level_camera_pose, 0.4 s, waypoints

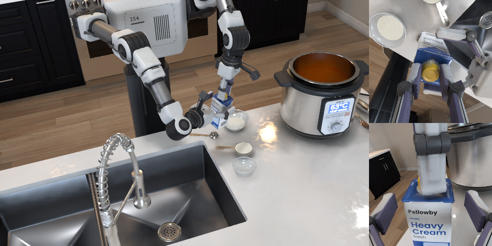R 82 842 1216, 70 5 71, 69 19 -69, 92. L 89 804 1212, -17 98 8, -57 -3 -82, 26. Camera 1041, -4 61 79, 100 6 0
R520711554570505571569519431092 L522701553483598508443497418026

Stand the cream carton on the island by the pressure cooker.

R513710547570505571569519431092 L525701552484598508444497417016
